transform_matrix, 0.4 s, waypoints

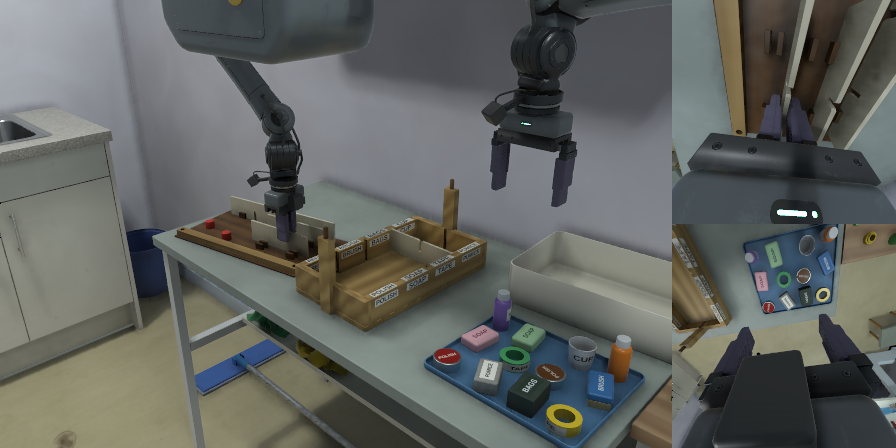R 260 -294 337, 0 0 -100, 0 -100 0, 94. L 264 348 51, 0 0 -100, 99 17 0, 14. Base. Camera -539 -743 666, 61 69 -40, 74 -67 -3
right matrix: 1.000 0.000 0.000 0.260 0.000 -1.000 -0.001 -0.294 0.000 0.001 -1.000 0.337; gripper: 0.094
left matrix: -0.169 0.986 -0.002 0.264 0.986 0.169 -0.001 0.348 0.000 -0.002 -1.000 0.051; gripper: 0.014
base: 0.000 0.000 0.000

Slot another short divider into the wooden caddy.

left matrix: -0.170 0.986 -0.002 0.265 0.986 0.170 -0.001 0.349 0.000 -0.002 -1.000 0.051; gripper: 0.000
